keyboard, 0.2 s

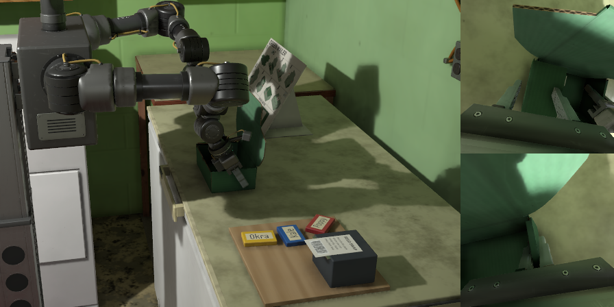R 51 843 1736, 49 86 12, 25 -1 -97, 9. L -25 767 1929, 37 93 -6, 26 -16 -95, 62. Base. Camera 870, 1 40 92, 100 -1 0

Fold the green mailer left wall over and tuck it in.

R> x1 L> d1 f10 s4 i6 j2 x1
